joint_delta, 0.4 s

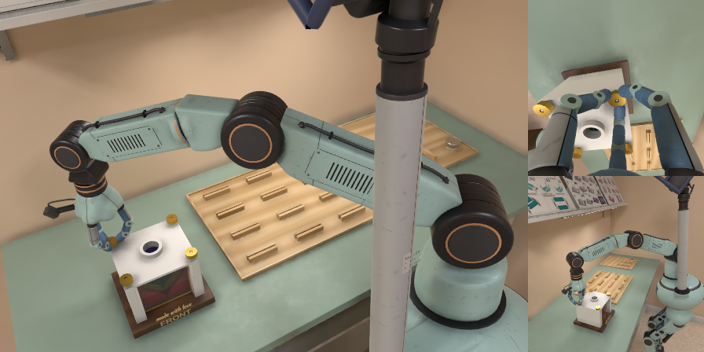R joints -49 58 44 -6 73 91, 435 516 155, 0 0 -100, 76 -65 0, 18, tips 0 -16 146, 18 2 145, -10 13 145. Torso joints 273. Base. Camera -342 540 876, 69 -36 -62, -49 -87 -4

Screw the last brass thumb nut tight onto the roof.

R500499502500497541485t501520488i467502482m517472482 B500500500
